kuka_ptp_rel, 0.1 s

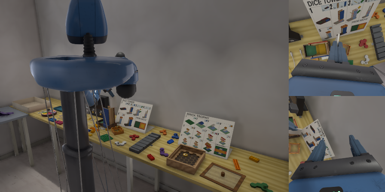R joints -41 74 61 -14 -83 133, 704 257 635, 74 32 -59, 67 -27 69, 70. L joints 27 43 83 27 -105 137, 675 416 363, 47 -25 -85, -46 -89 0, 4. Torso joints 747. Base. Camera -778 -876 881, 82 51 -26, 53 -85 -1

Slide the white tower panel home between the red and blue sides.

L: PTP_REL {A1 1.34, A2 1.52, A3 -2.33, A4 -0.99, A5 1.47, A6 1.10}
L: GRIP(0.0)
